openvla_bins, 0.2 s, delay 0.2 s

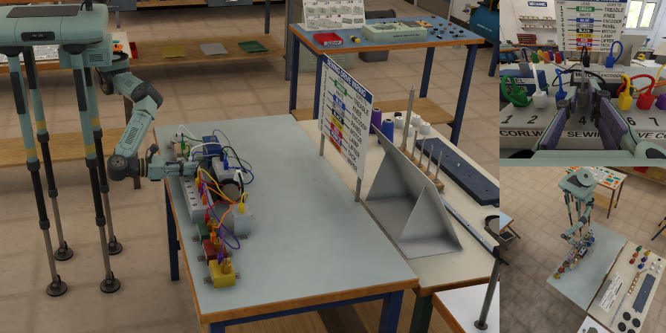R -207 1 1992, 96 -2 27, 25 45 -86, 18. Base. Camera 1060, 1 -87 -49

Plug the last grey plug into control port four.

128 131 130 127 127 129 18 128 128 128
